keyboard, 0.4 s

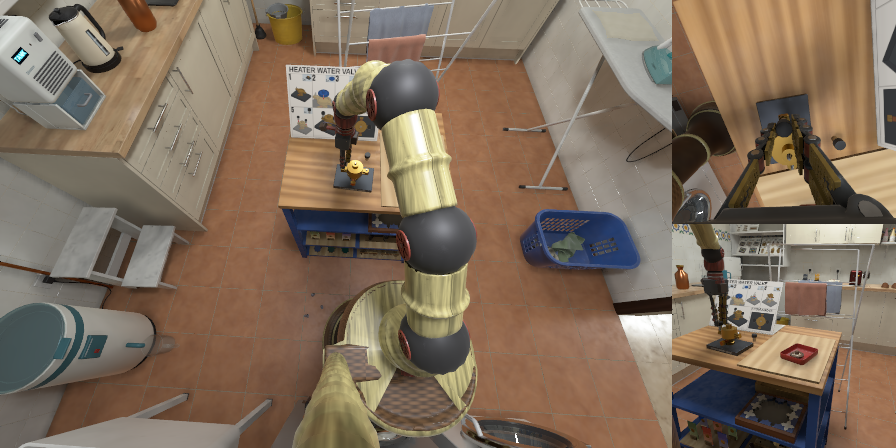R 34 836 651, 1 100 0, 27 0 96, 25. Camera 956, 0 91 41, 100 0 0

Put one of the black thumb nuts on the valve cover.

> e39 x10
